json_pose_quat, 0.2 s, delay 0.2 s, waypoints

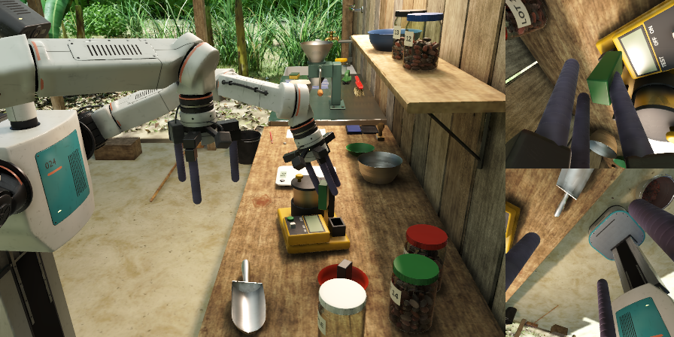R 548 -171 299, 0 0 -100, 0 -100 0, 116. L 813 49 183, 39 -8 -92, -90 16 -40, 40. Camera 758 -931 661, -13 91 -39, 99 12 -5
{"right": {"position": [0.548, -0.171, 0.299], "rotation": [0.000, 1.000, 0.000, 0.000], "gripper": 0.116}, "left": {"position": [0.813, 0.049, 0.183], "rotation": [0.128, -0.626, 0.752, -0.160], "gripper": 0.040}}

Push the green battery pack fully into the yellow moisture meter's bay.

{"right": {"position": [0.547, -0.171, 0.299]}, "left": {"position": [0.846, 0.086, 0.155], "rotation": [0.156, -0.733, 0.648, -0.137], "gripper": 0.001}}
